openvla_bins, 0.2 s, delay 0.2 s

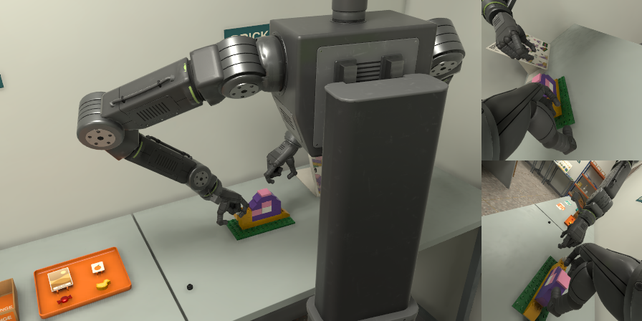R 115 61 1316, 3 89 46, -90 23 -38, 28, tips 13 12 90, 13 67 91, 5 37 62, -8 34 55, -18 33 49. L -20 168 1269, 8 91 41, -78 31 -54, 25, tips 13 -13 91, 14 -65 92, 6 -37 62, -8 -34 56, -18 -33 50. Base. Camera 817, -3 -89 -46

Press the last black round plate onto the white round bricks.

128 128 128 128 128 128 89 128 128 128 128 128 128 128 128 128 128 128 128 128 128 128 113 151 108 136 140 135 79 128 128 128 128 128 128 128 128 128 128 128 128 128 128 128 128 128 128
